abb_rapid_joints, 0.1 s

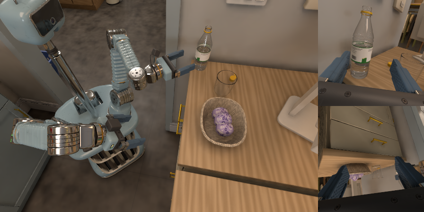R joints -25 30 24 47 9 82 -44, 470 114 1002, 3 77 -63, -100 3 0, 94. L joints 9 -20 21 115 75 -93 91, 325 458 1027, 15 99 4, 99 -15 -2, 83. Torso joints 237. Camera 744 52 1542, -47 29 -83, 56 83 -3
T_ROB_R: MoveAbsJ [-24.6,30.4,24.3,47.4,8.5,81.6,-44.5], vmax, fine, tool0;
T_ROB_R: g_MoveTo 94.0;
T_ROB_L: MoveAbsJ [9.1,-20.2,20.9,115.5,75.4,-92.8,91.2], vmax, fine, tool0;
T_ROB_L: g_MoveTo 82.8;
Set_torso [237.0];

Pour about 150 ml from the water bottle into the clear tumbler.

T_ROB_R: MoveAbsJ [-24.5,30.3,24.5,47.9,8.8,81.1,-44.6], vmax, fine, tool0;
T_ROB_L: MoveAbsJ [10.7,-17.9,21.9,113.4,77.0,-99.8,92.9], vmax, fine, tool0;
